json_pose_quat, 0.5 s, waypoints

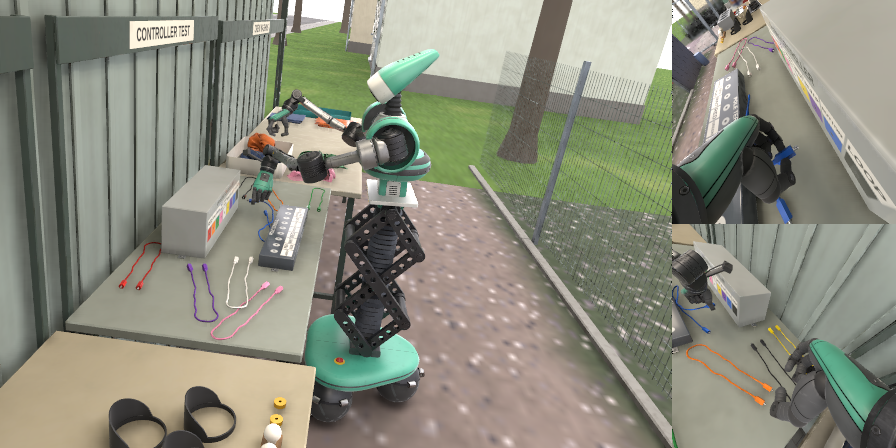R 489 -408 1071, -15 26 -96, 87 49 0, 14, tips 18 26 107, 17 67 107, 6 43 74, -10 40 66, -22 40 59. L 521 23 887, 20 -9 -98, 4 -99 10, 3, tips 18 -33 107, 18 -58 108, 6 -46 62, -10 -44 55, -23 -42 51. Base. Camera 243 2081 1646, -3 -93 -36, -99 -2 13
{"right": {"position": [0.489, -0.408, 1.071], "rotation": [0.130, -0.498, -0.854, -0.074], "gripper": 0.014, "thumb": [0.018, 0.026, 0.107], "index": [0.017, 0.067, 0.107], "middle": [0.006, 0.043, 0.074], "ring": [-0.010, 0.040, 0.066], "little": [-0.022, 0.040, 0.059]}, "left": {"position": [0.521, 0.023, 0.887], "rotation": [0.048, 0.993, 0.027, 0.101], "gripper": 0.003, "thumb": [0.018, -0.033, 0.107], "index": [0.018, -0.058, 0.108], "middle": [0.006, -0.046, 0.062], "ring": [-0.010, -0.044, 0.055], "little": [-0.023, -0.042, 0.051]}, "base": [0.000, 0.000, 0.000]}

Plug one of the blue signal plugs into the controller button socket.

{"right": {"position": [0.489, -0.408, 1.070], "index": [0.017, 0.067, 0.108], "middle": [0.006, 0.044, 0.075], "ring": [-0.010, 0.040, 0.067], "little": [-0.021, 0.040, 0.059]}, "left": {"position": [0.558, 0.022, 0.883], "rotation": [0.047, 0.994, -0.021, 0.095], "gripper": 0.000, "thumb": [0.020, -0.049, 0.098], "index": [0.021, -0.043, 0.099], "ring": [-0.011, -0.044, 0.055], "little": [-0.022, -0.042, 0.051]}}
